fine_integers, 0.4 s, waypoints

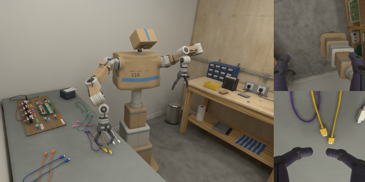R 557 -437 56, 36 -4 -93, -10 99 -8, 25, tips 0 -21 130, 0 21 130. L 314 263 294, 0 0 -100, 0 -100 0, 126, tips 0 75 146, 0 -74 147. Base. Camera 1447 -637 814, -85 37 -38, 38 92 6
55711,-43708,5572,-1579,27676,-844,2496,0,-2095,12969,0,2060,13026,31410,26263,29380,-31412,-19,22,12610,0,7456,14602,0,-7402,14656,0,0,0

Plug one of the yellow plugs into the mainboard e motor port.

56682,-40647,3578,-1498,27793,-648,2532,0,-2147,13008,0,2084,13038,31421,26332,29357,-31413,-23,28,12610,0,7456,14602,0,-7402,14657,-3,-2,2
